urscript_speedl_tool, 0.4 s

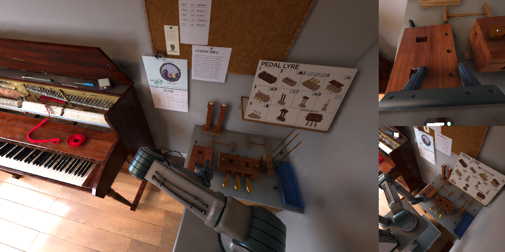R 106 869 384, 18 67 72, 97 -1 -23, 72. Base. Camera 919, 0 76 65, 100 0 0

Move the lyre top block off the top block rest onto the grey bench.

speedl(in_tool([-0.010, 0.002, 0.006, 0.02, 0.10, 0.01]), a=5)
rq_move(111)
set_base([0.000, 0.000, 0.000])
